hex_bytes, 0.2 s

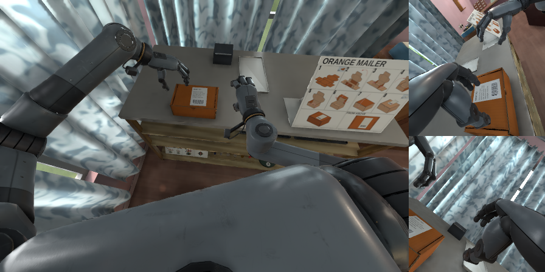R 121 391 388, -7 67 74, -8 -74 67, 63, tips 17 7 124, 27 86 125, 6 87 125, -16 86 121. L -113 388 443, 13 99 4, -94 14 -32, 63, tips 16 -7 124, 27 -86 125, 6 -87 125, -16 -86 121. Base. Head -14 62. Camera 1354, 0 88 47, 100 0 0

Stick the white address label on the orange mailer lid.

done
